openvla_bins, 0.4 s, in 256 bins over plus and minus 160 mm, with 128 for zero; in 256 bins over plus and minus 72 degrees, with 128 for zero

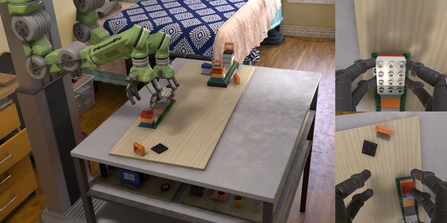R -85 -40 1631, 8 87 48, -87 -18 46, 66, tips 19 -41 147, 18 41 147, -18 40 146, -18 -41 146. L -10 -78 1953, 7 87 48, 93 11 -35, 41, tips 19 28 145, 18 -29 146, -18 -28 145, -18 28 145. Base. Camera 923, -7 -87 -48

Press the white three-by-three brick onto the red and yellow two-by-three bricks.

129 129 128 128 128 128 133 128 128 128 128 128 128 128 128 128 128 128 128 130 118 120 127 129 127 91 128 144 133 128 104 136 128 103 136 128 151 135 128 128 128
